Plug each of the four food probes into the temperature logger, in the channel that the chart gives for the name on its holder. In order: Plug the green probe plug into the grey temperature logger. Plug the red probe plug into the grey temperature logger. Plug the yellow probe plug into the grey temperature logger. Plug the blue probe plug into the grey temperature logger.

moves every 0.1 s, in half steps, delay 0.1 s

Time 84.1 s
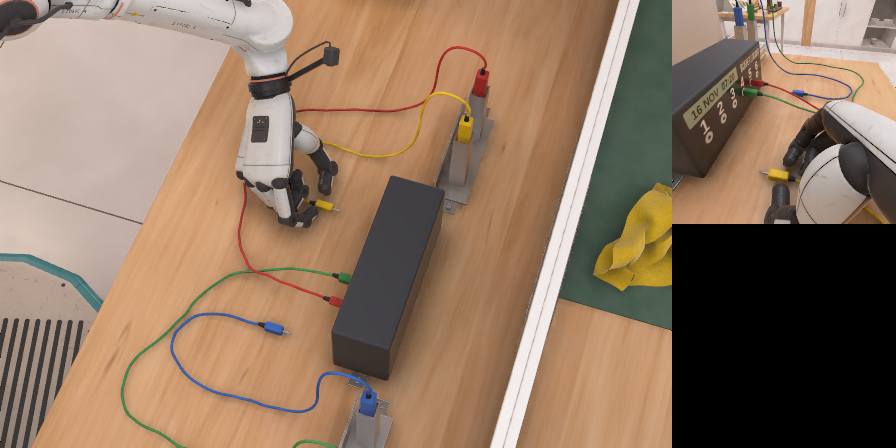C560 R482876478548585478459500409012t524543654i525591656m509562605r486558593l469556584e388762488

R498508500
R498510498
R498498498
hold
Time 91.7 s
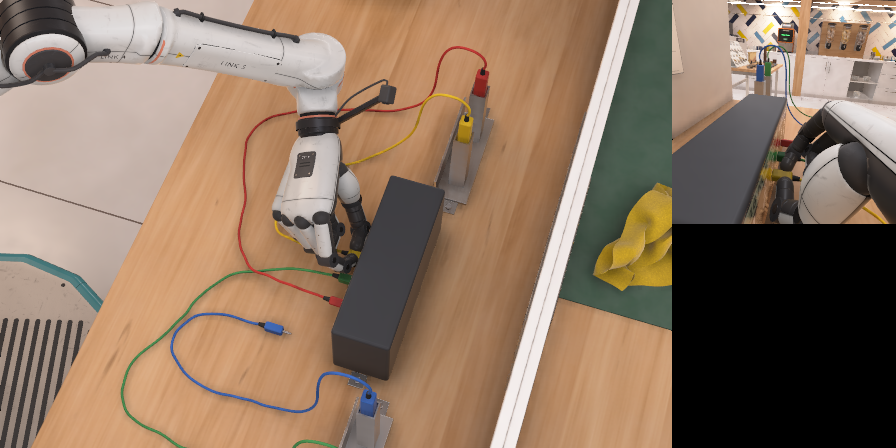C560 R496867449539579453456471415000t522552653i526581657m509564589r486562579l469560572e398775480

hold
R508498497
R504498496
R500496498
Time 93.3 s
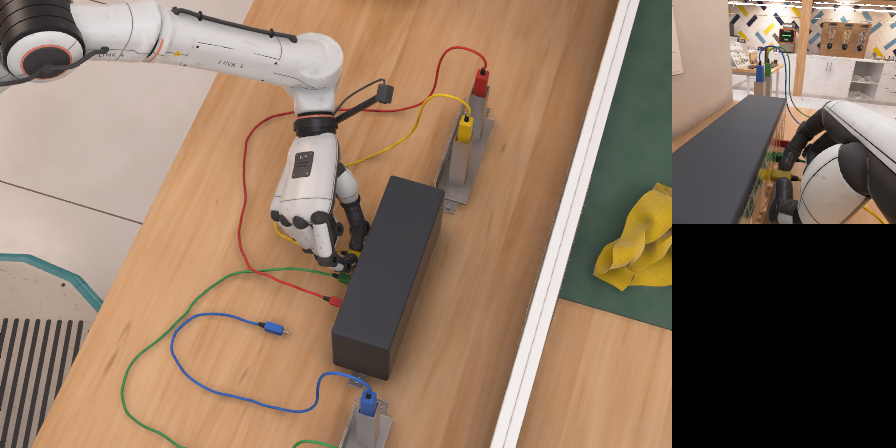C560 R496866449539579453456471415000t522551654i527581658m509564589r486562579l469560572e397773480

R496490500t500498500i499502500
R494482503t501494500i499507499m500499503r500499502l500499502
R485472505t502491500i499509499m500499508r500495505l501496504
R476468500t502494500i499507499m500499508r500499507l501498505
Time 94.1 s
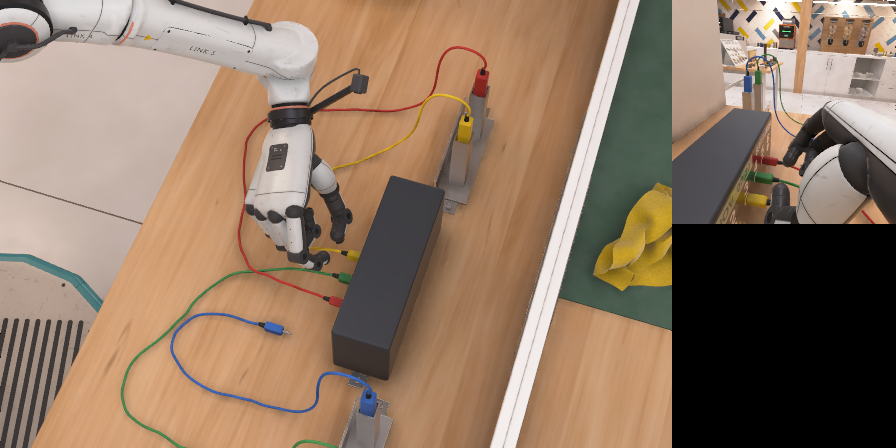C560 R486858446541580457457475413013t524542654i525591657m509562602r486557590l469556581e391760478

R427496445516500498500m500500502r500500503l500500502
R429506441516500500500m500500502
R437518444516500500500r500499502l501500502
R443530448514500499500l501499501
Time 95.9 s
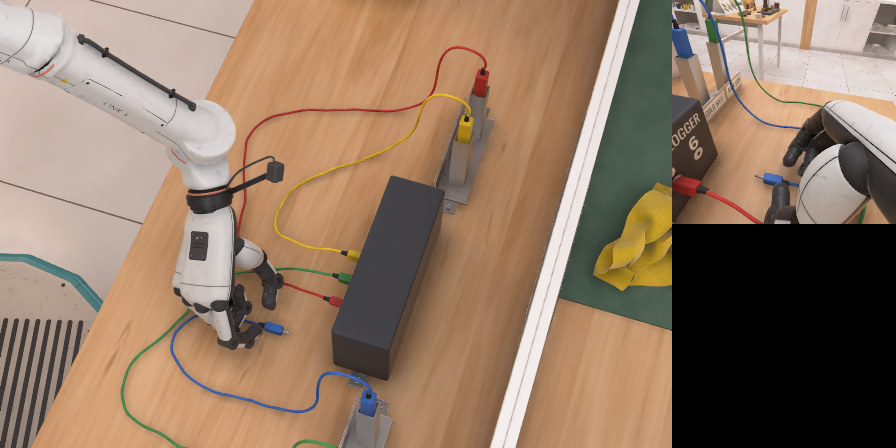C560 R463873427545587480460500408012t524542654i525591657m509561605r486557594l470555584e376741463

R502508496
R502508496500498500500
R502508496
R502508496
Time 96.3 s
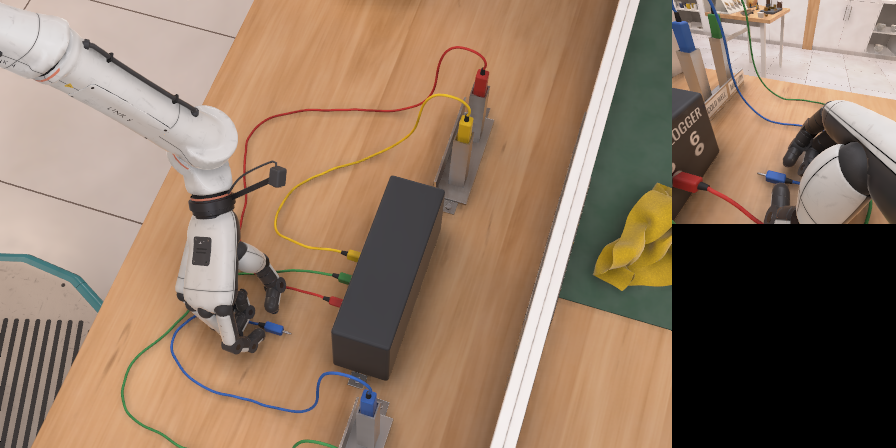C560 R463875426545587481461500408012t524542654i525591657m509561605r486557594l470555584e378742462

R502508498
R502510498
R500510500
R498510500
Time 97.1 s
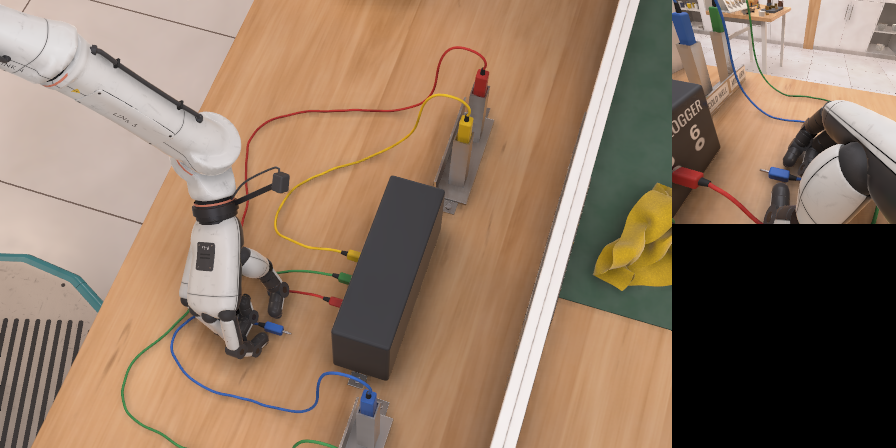C560 R464877426545587481461500408012t524542654i525591657m509561605r486557594l470555584e380744462

Ri500499500
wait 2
Rt500505500i500495500
hold
Ri501495500
R498500500t500502500i501495500
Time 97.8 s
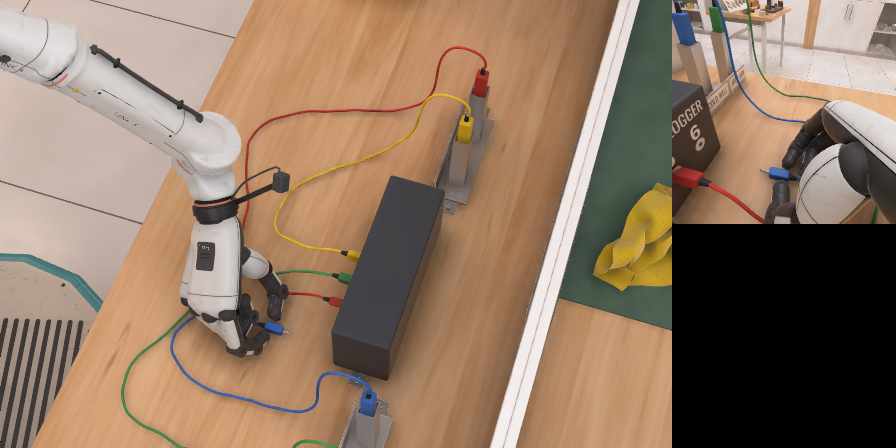C560 R464877426545587481461500408006t524547655i525587657m509561605r486557594l470555584e380744462

Rt500502500i501495500
Rt500502500i500495500
Rt499503500i500495500
Rt499504500i500495500
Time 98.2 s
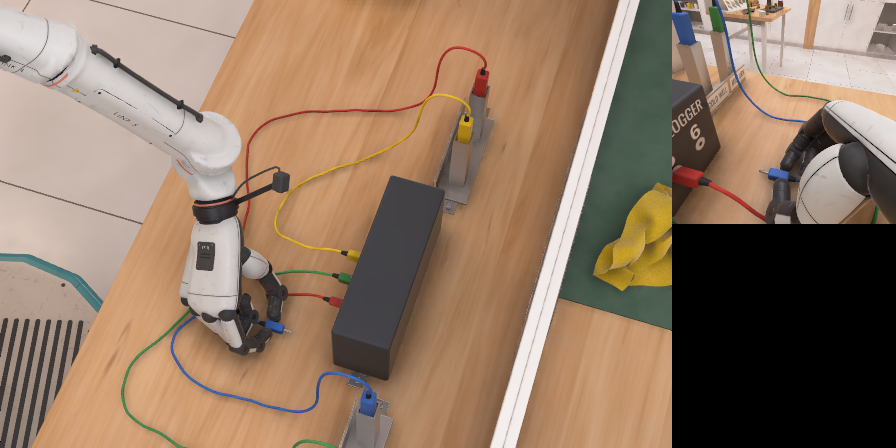C560 R464878426545587481461500408002t525549655i526582657m509561605r486557594l470555584e380744463

Rt500500499i500499499
Rt501509496i502490495m500500498r500501498l500501498
Rt502518491i503482489m500499495r500500496l501500496
Rt502520491i504481489r500500496l501501496
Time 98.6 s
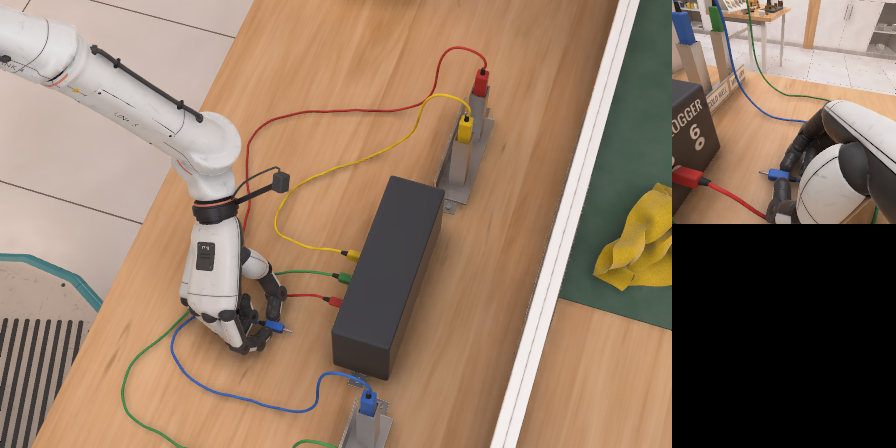C560 R464878426545587481461500408000t525550654i526579657m509561604r486557593l470556583e380744462

Rt502514494i503486493m500500495r500500496l501501496
Rt501511495i502489494m500500495r500500496l501501496
Rr500500496
Rm500500496r499501496l500501497
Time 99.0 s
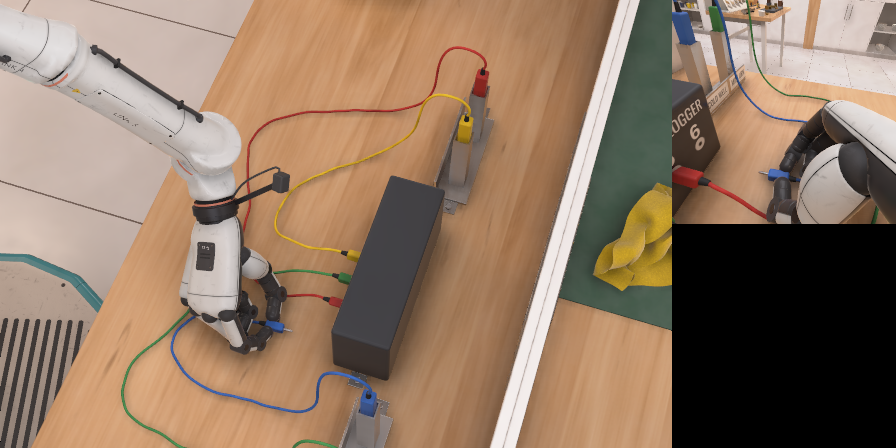C560 R464878426545587481461500408000t525551654i526579657m509561597r486557587l470557578e380744463

Rm500500496r499501496l500501497
hold
Rm500501496r500501496l500501497
R498494500
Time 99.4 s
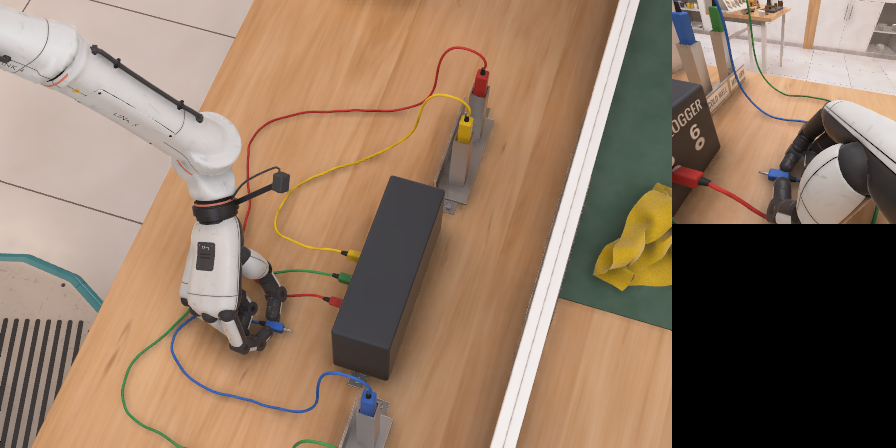C560 R464878426545587481461500408000t525551654i526579657m509561593r486557583l470558575e380744463

R498488500
R498478502m500502498r499502498l500501499
R502470504
R505460511
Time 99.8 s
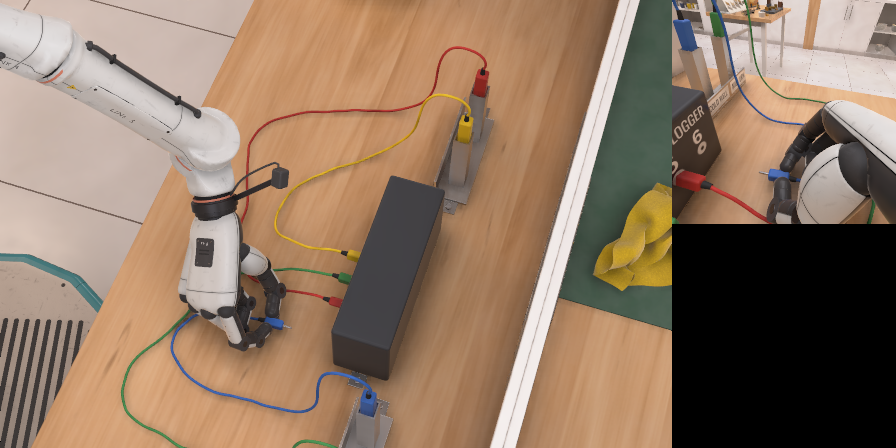C560 R464875426545587481461500408000t524551654i526579657m509563590r486559580l469559573e378743462

R510452519
R515448534500502500500
R522450546t501512495i502487494r500502499
R530456559500502500500t502515493i503485492
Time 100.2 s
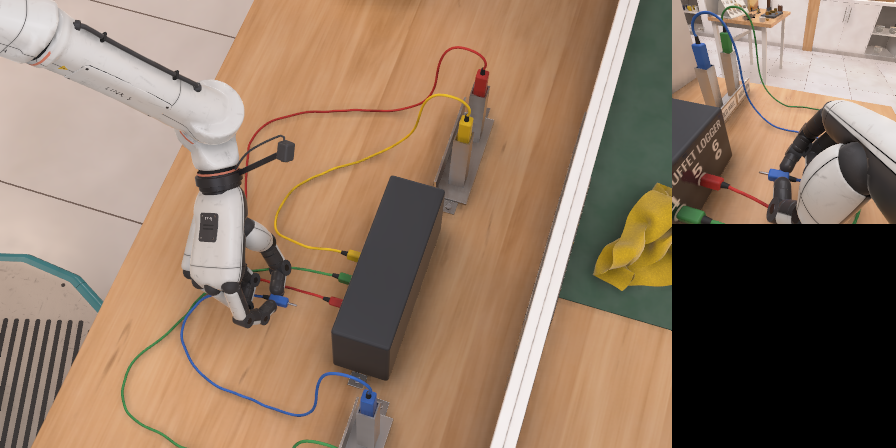C560 R467864432545587480460500408000t524551654i526579657m509564589r485560580l469560572e374740464

R537464570500502500500t502517492i503483490
R541474574500502500500t503520490i504481488
R543484577500502498500t503522489i503479487
R545494577502502498500t503524488i502477485
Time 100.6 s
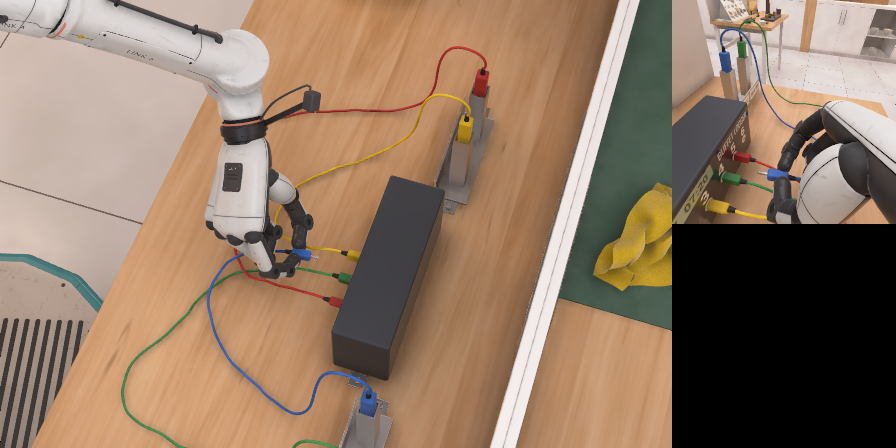C560 R476857447545587479459499409000t524551654i528579657m509564589r486561579l469560572e376742470

R545500575502502500500
R546508569
R543516558500502498500
R538522546
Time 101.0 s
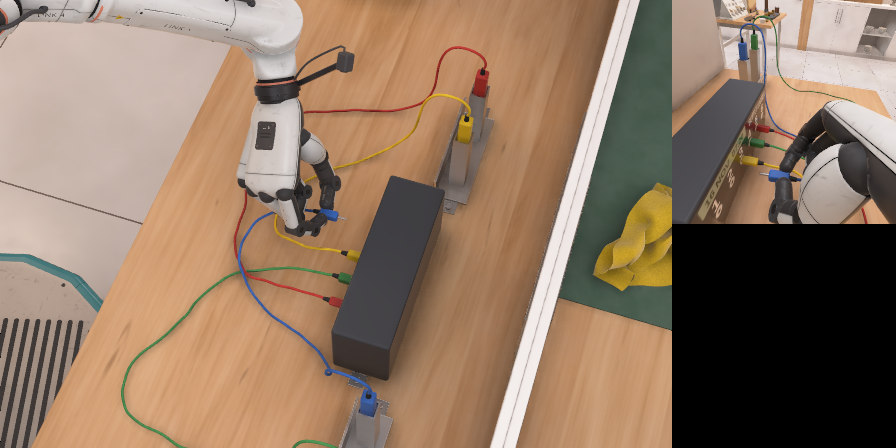C560 R486859464544587478457499410000t523551655i526579658m509564589r486561579l469560572e384751478

R533526531
R528526521502500498500
R523524510
R514518501
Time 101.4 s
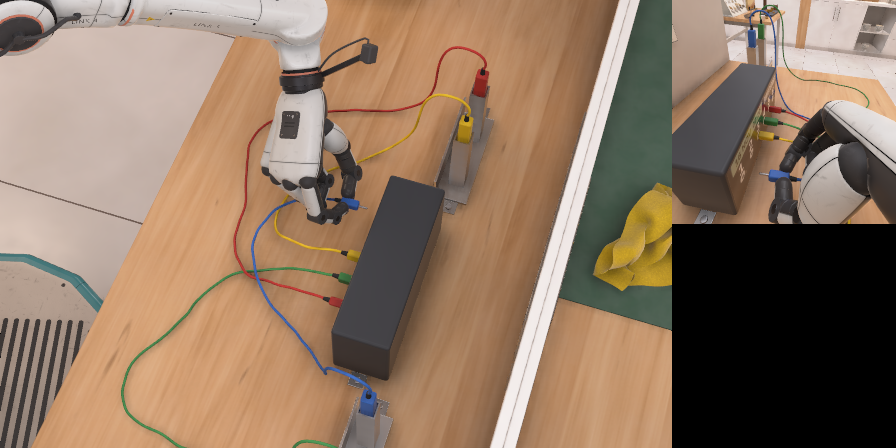C560 R493864471544587477455500411000t523551655i526579658m509564589r486561579l469560572e390762483

R506510497
Rt506522488i505478485
R498498498t505518491i504482489m500501498r500501499l500500499
R498498498t505513494i503486492m500501497r500501498l500501498
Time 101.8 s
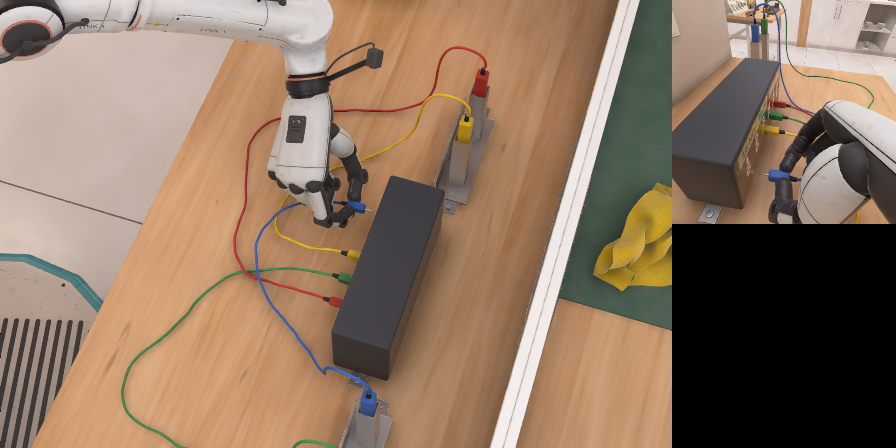C560 R495867471544587478455500411000t523551655i526579657m509564589r486561579l469560572e392765483

Rt503511495i502488493m500501498
Rt503511495m500500501r499500500l501500500
R500498498l501499501
R504498496500502500500
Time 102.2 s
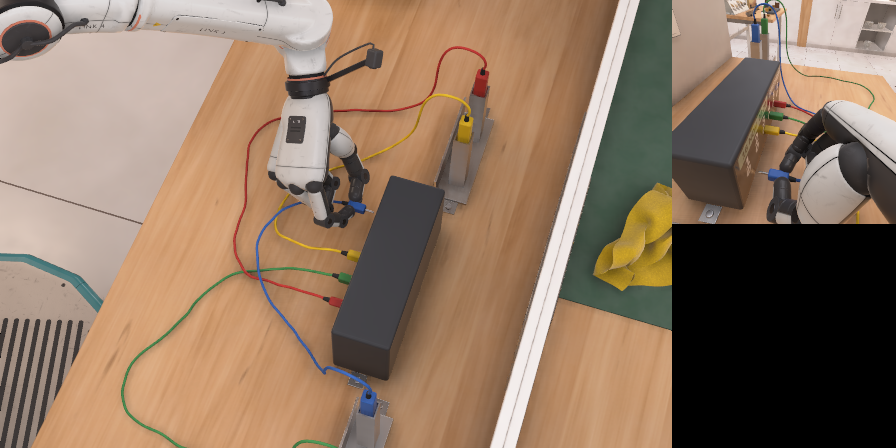C560 R495867470544587478455500410000t525551655i526579657m509565587r485562578l468560571e392765483

R507498495
R507498495500502500500
R509498495500502500500
R509500495
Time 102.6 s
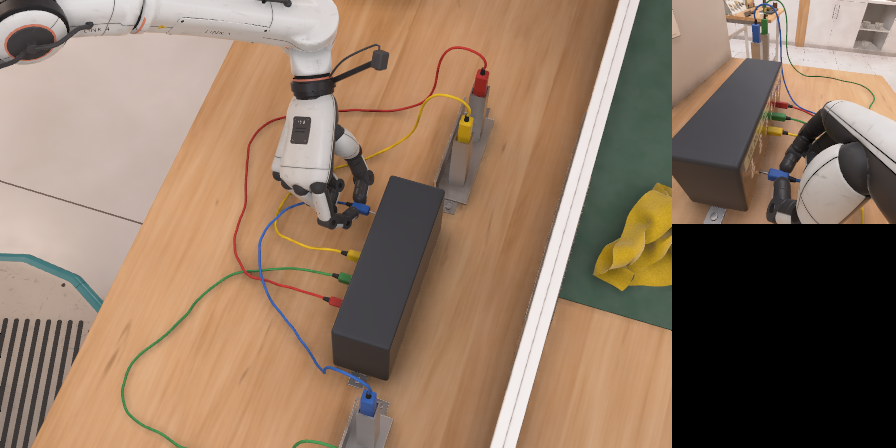C560 R497867470544587477454500411000t525551655i526579657m509565588r485562578l468560571e393767483

R507500495
R506496497
R506496497
R507498495
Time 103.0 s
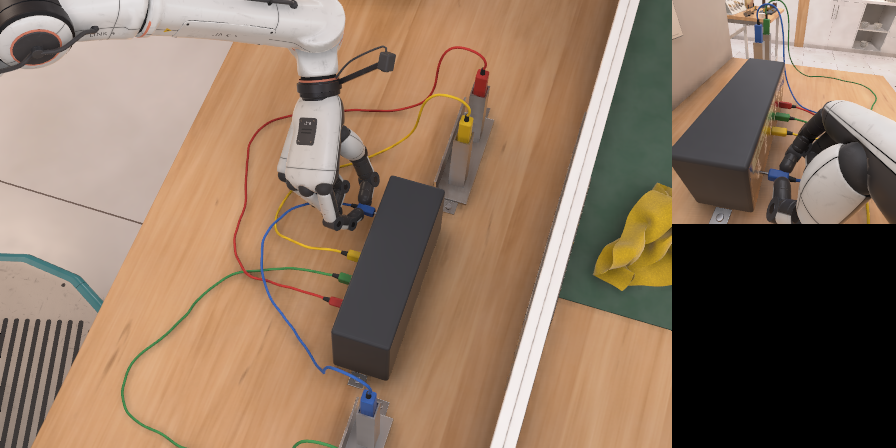C560 R499867469543587477454500411000t525551655i526579657m509565588r485562578l468560571e395769483

R505498494t502513494i503487492m500499501r500500501l501500501
Rt502516492i503484490
Rt503518491i504482489
Rt504521490i505480488
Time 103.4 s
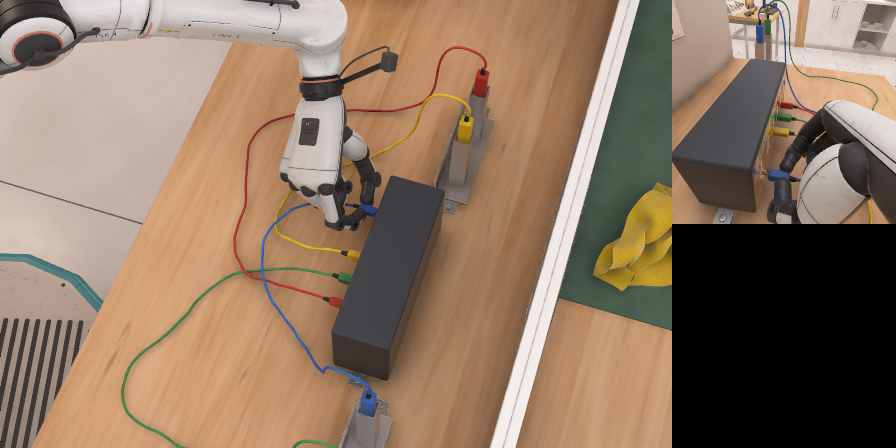C560 R499867469543587477454500411000t524551654i526579657m509564589r485561579l469560572e395770483

Rt504523488i505478486
R502498496t504524488i505477485
R507498495t504524487
R511498495
R511498495
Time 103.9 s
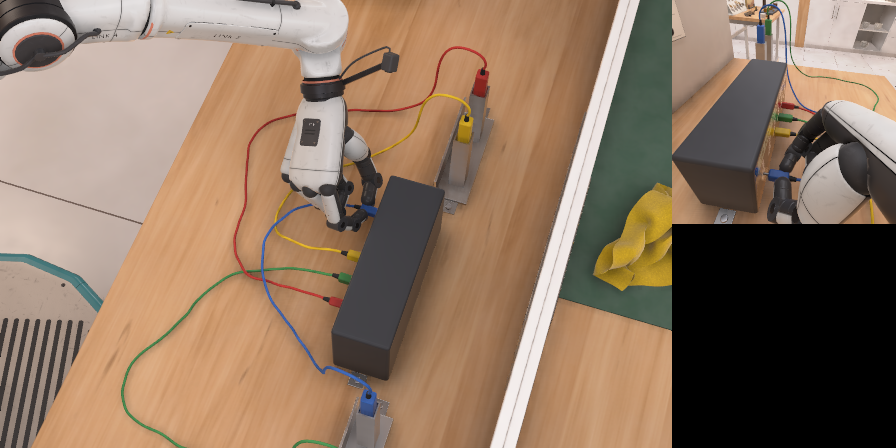C560 R500867469543587477454500411000t524551654i526579657m509564589r485561580l469560572e395770482

R511496495
R513496493
R517496494
R517496494
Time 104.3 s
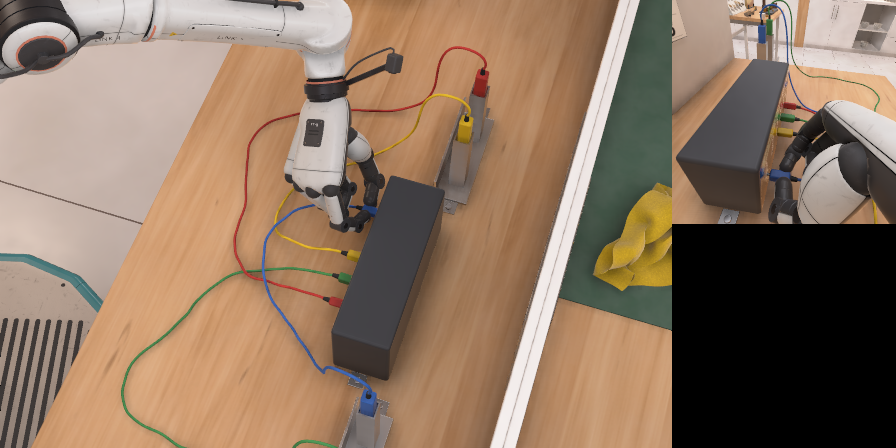C560 R501867468543587477453500412000t522552654i526580657m509564589r485561580l469560572e396772482

R517498494
R517496494
R519496494
hold
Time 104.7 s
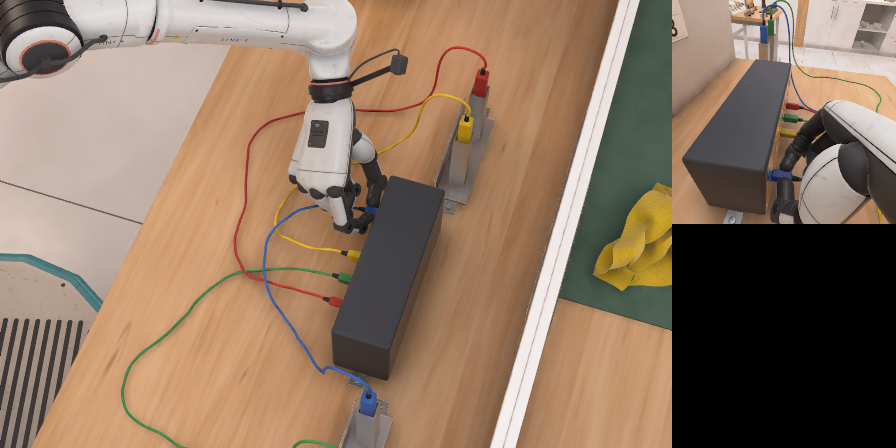C560 R503867468543587477453500412000t521552653i526580658m509564589r485561580l469560572e397774482

hold
R509496495
R504496496
R500496498
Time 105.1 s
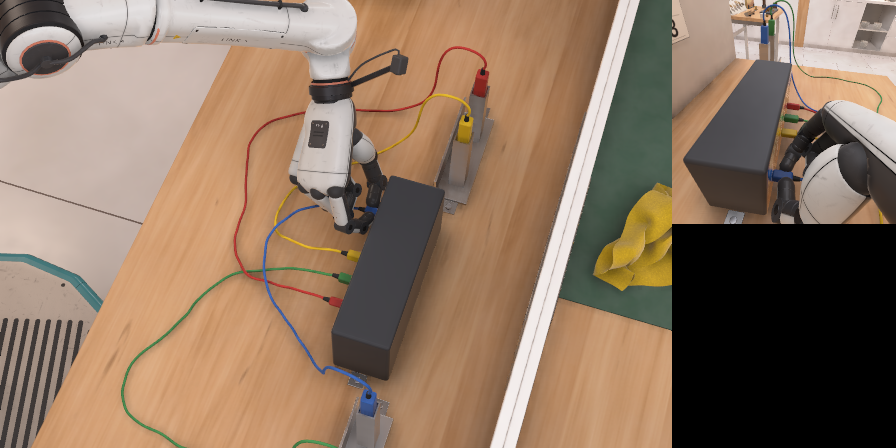C560 R503867468543587477453500412000t520552653i526580658m509564589r485561580l469560572e397774482

R498496498
R494496499500500500500
R490496499
hold
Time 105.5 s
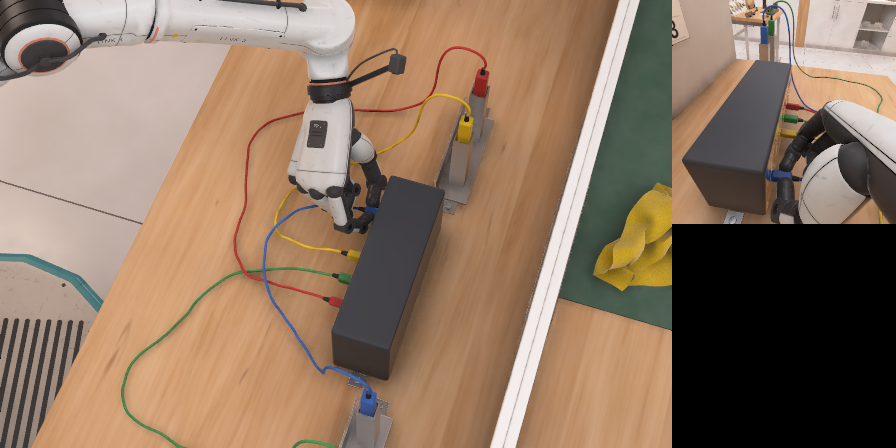C560 R502867468544587477453500412000t521552654i526580658m509564589r485561580l469560572e396772482

hold
R496498498t504518492i503482489
R498498498t502506498i501493497
Rt499499500i499500500l500500501
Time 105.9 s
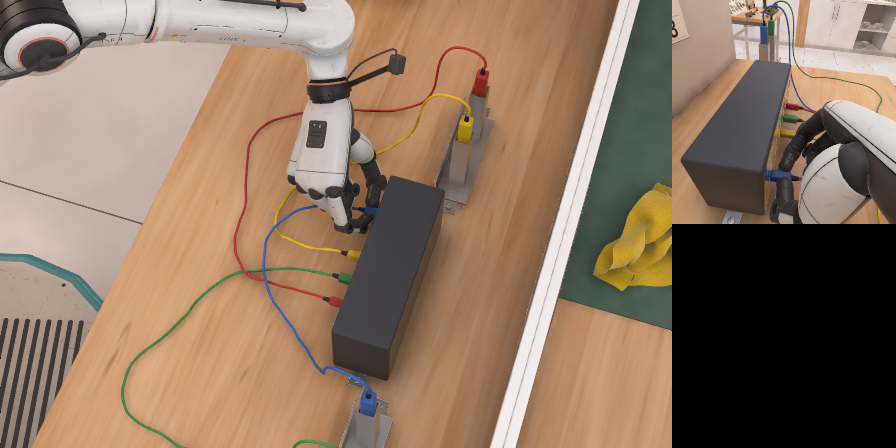C560 R502867468544587477454500411000t522552654i529579658m509564589r485561580l469560572e396772482

R498494498t499498500i498501500l500500501
R496490500t500498500i499502500l501500500
R492482499t501498499i500502499l500500499
R486472503t501494500i499507499m500499503r500499502l501499501
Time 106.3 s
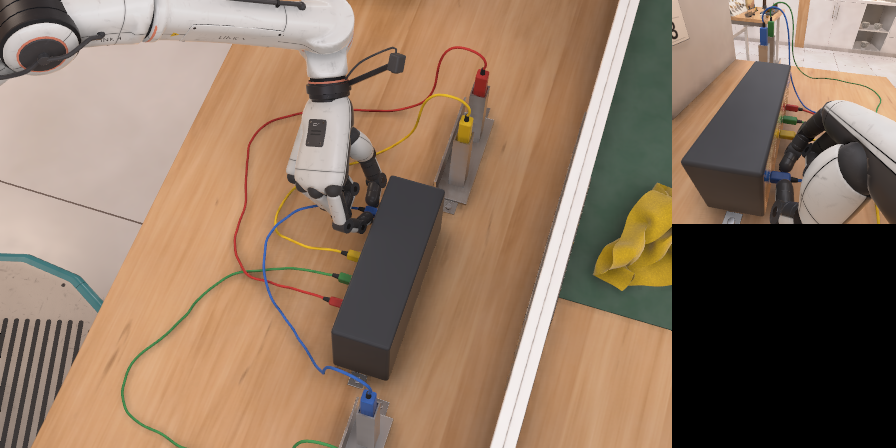C560 R502866468544587477453500411002t521549654i526582658m509564589r485562580l468560573e396772482

R478464504t501489501i498512499m500499508l500499502
R465460507500498500500t501486501i498514499m500497510r501496506l501498504
R453456507t502491500m500499510r500497509l501497508
R441456510502498502500t501497500m500500508r500498508l501498505
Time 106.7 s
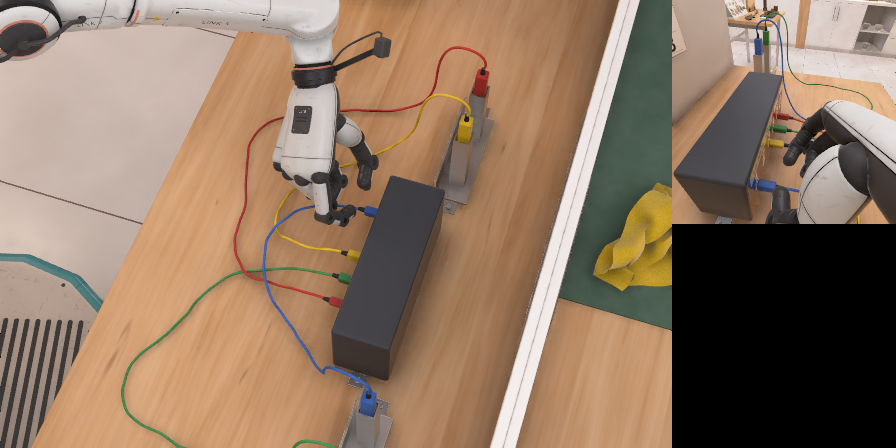C560 R496858469544587478455500411020t522537655i524595657m509561598r486558584l468558576e392764482

R431456511502496504500t501500500r500500506
R427456509m500500503r500500503l501500502
R427460509500498502500r500500503
R437468510500498504500l501500502
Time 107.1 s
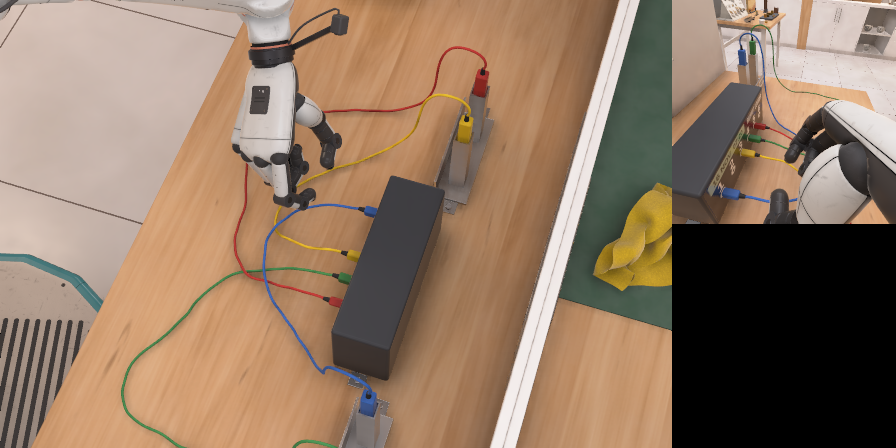C560 R481849472544587479457501410023t523536655i524598657m509562605r486557592l469556581e380749481

R445476509500498504500l500500503
R457484508
R465488505502498502500
R478494502l501499501
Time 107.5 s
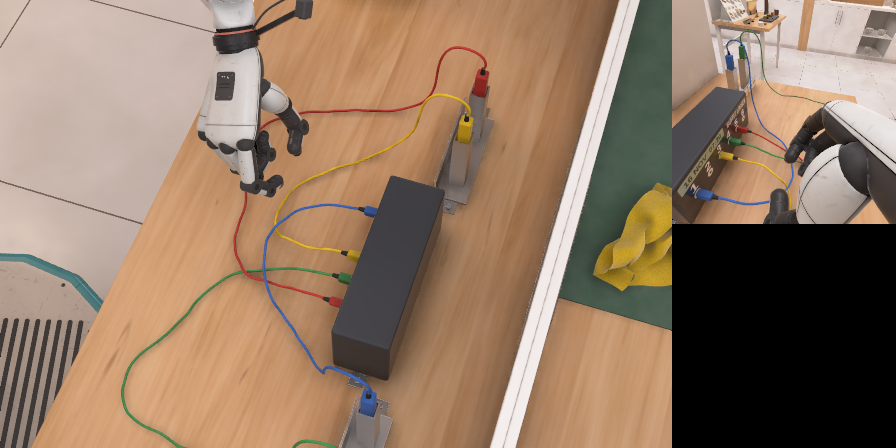C560 R471844474544588480459500409022t523536655i524598657m509561605r486558593l469556584e371741479

R486496501
hold
hold
hold
